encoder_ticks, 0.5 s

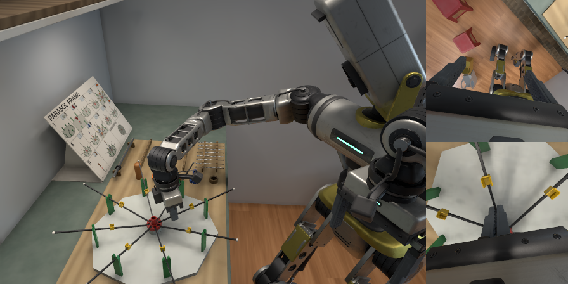R joints 66 44 -72 88 77 -95 -134, 467 -235 66, -11 0 -99, 7 100 -1, 2. L joints 119 58 -82 129 123 -104 77, 282 199 322, 0 0 -100, 0 -100 0, 110. Torso joints 368. Base. Camera 650 372 701, -38 -77 -52, -90 43 3
2804,2543,1228,3050,2928,965,521,2,3403,2706,1113,3516,3451,862,2920,110,368,0,0,2048

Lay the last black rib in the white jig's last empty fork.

2801,2542,1227,3048,2925,970,520,20,3403,2706,1113,3516,3451,862,2920,110,368,0,0,2048
